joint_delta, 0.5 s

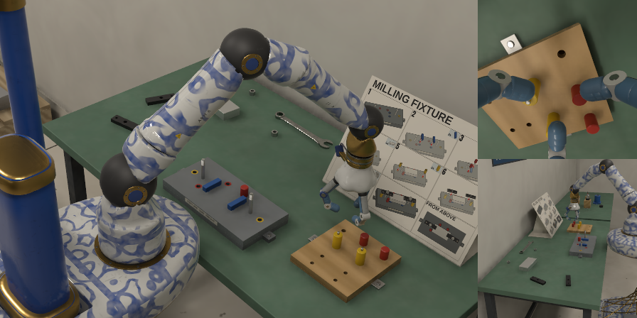R joints 21 37 -6 94 6 49 24, 509 -217 94, 0 1 -100, 59 -81 -1, 45, tips 0 -30 133, 26 15 133, -26 15 133. Torso joints 575. Base. Camera -577 -969 1196, 56 58 -60, 74 -67 4

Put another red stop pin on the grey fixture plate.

R526564485423517510520499t500500500i500500500m500500501 B500500500
